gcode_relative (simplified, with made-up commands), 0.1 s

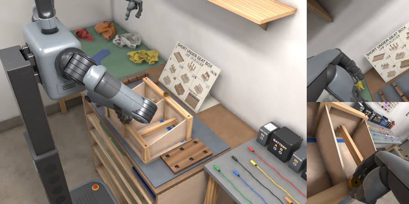R 302 -102 145, 0 -1 -100, 59 -81 1, 18, tips 17 29 123, 25 67 124, 6 61 124, -14 43 56. L 600 276 511, 0 0 -100, -100 -2 0, 54, tips 17 13 122, 24 -58 126, 6 -57 124, -12 -33 68. Base. Camera -204 -1165 1196, 42 66 -62, 84 -54 1

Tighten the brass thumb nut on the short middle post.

T1 G91 G1 X0.0 Y0.0 Z0.0 A0.0 B0.0 C0.0 S16.1
T1 M100 (thumb) -2.5 -9.6 2.0
T1 M100 (index) 0.0 5.1 1.0
T1 M100 (middle) 0.0 3.1 1.0
T2 G91 G1 X0.0 Y0.0 Z0.0 A0.0 B0.0 C0.0 S54.1
